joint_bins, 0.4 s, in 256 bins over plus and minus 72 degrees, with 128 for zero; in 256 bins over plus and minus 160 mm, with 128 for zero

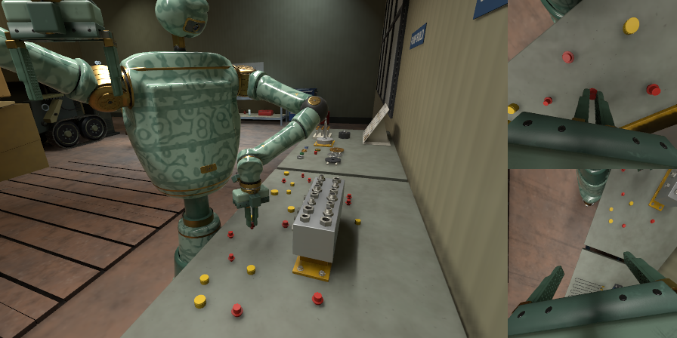R joints 142 59 -114 102 -110 131 -161, 382 -333 1383, 0 0 -100, 42 91 0, 110. L joints 76 20 -120 112 81 -75 110, 286 67 931, 0 -1 -100, 24 97 -1, 11. Torso joints 492. Base. Camera 901 -367 1395, -76 56 -34, 60 80 -4

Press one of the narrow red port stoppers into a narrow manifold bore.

128 128 128 128 128 128 128 255 149 140 134 141 151 122 120 1 128 128 128 128
